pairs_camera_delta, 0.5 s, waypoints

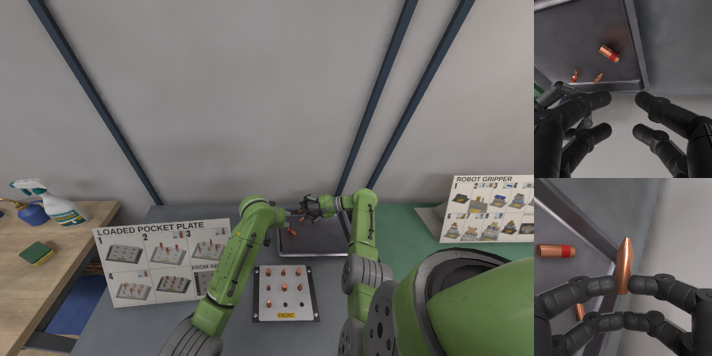R 157 138 843, -77 22 59, -29 -96 -2, 7, tips 19 -12 130, 18 11 129, -18 6 129, -18 -6 129. L 44 153 718, 28 25 93, -95 -7 31, 22, tips 18 19 147, 18 -19 146, -18 -19 147, -18 18 146. Base. Camera 779, 0 -73 -68

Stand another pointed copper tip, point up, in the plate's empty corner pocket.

R: position x=-27 y=-5 z=+3 rotation rx=-27.5 ry=-3.6 rz=+30.1 grip=-7 thumb thumb_x=+0 thumb_y=+7 thumb_z=-4 index index_x=+0 index_y=-11 index_z=-6 middle middle_x=+0 middle_y=-10 middle_z=-7 ring ring_x=+0 ring_y=+10 ring_z=-7 | L: position x=+16 y=-75 z=+36 rotation rx=-0.8 ry=+6.2 rz=-1.1 thumb thumb_x=+0 thumb_y=+0 thumb_z=+0 index index_x=+0 index_y=+0 index_z=+0 middle middle_x=+0 middle_y=+0 middle_z=+0 ring ring_x=+0 ring_y=-1 ring_z=+0 | base forward=+0 left=+0 turn_left=+0.0
